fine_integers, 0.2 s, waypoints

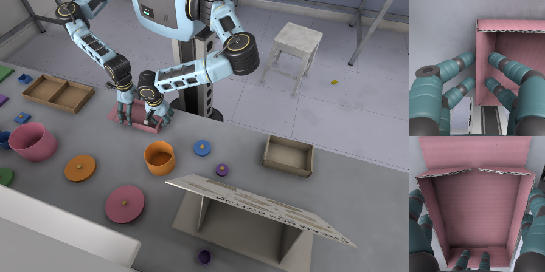R 417 77 31, 0 1 -100, -97 -24 0, 112, tips 18 -69 129, 19 67 130, -19 68 130, -19 -68 130. L 389 205 28, -14 -4 -99, 26 -97 1, 14, tips 18 20 131, 19 -10 131, -19 -9 132, -19 19 131. Base. Camera 790 680 781, -47 -32 -82, -56 83 -1
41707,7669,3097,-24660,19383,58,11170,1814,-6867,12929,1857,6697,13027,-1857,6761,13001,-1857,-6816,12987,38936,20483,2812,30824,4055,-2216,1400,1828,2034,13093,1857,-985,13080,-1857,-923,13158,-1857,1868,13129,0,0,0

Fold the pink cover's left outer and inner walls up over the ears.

41730,7675,2813,-24740,19345,12,10413,1775,-5945,13245,1857,4826,13563,-1857,4985,13521,-1857,-4958,13560,39102,20704,2555,30746,4053,-2999,1005,1831,1917,13076,1857,-586,13080,-1857,-893,13134,-1857,1833,13079,-1,-2,-1
